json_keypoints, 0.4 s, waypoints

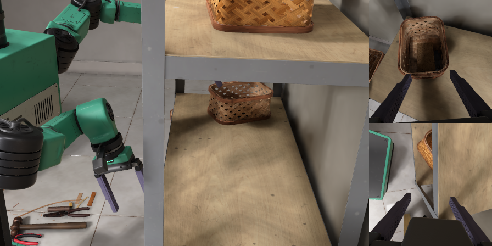R 362 25 656, 31 7 -95, 93 16 32, 80. L 358 659 739, 41 37 -84, 67 -75 0, 80. Camera 768 -787 1312, -30 85 -44, 94 34 3
{"right": {"points": [324.1, 16.4, 769.9, 315.1, 16.6, 640.2, 408.4, 32.8, 672.3]}, "left": {"points": [309.8, 614.8, 839.3, 391.6, 621.5, 738.6, 325.4, 695.9, 739.0]}}

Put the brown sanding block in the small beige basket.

{"right": {"points": [323.9, 16.3, 770.2, 315.0, 16.6, 640.5, 408.3, 32.7, 672.7]}, "left": {"points": [289.5, 582.1, 839.6, 371.1, 588.3, 738.6, 304.9, 662.8, 738.9]}}
